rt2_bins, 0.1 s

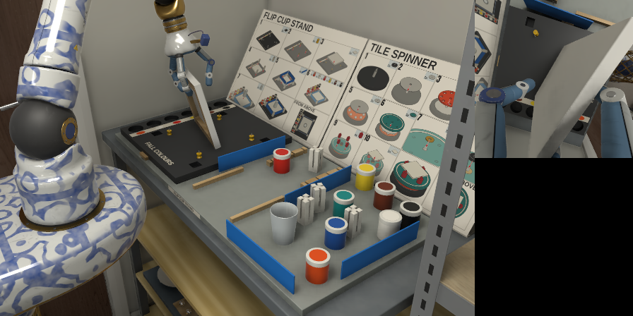R 490 242 174, 11 -23 -97, -97 20 -15, 68, tips 0 -42 146, 36 21 146, -36 21 146. Base. Camera -85 -847 644, 47 73 -49, 83 -56 -3

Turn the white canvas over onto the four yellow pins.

0 128 128 132 128 128 128 132 128 128 128 128 128 128 128 128 128 128 128 128
